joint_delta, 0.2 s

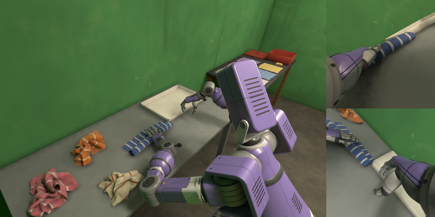R joints 78 54 -26 98 65 -82 4, 575 -305 953, 0 0 -100, 94 35 0, 54, tips 15 12 124, 21 81 125, 4 81 125, -12 81 122. L joints 88 26 -84 95 -4 -49 86, 617 -38 811, 42 -26 -87, -86 20 -47, 29, tips 56 -104 74, 27 -143 97, 4 -153 102, -17 -145 98. Torso joints 371. Base. Camera 5 653 1702, 53 -64 -56, -75 -66 5

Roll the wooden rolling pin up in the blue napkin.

R500500500499500500499500t500500500i500500500m500500500 L503490503471505519496501t500501500i500501501m500500500r499500501 B500500500
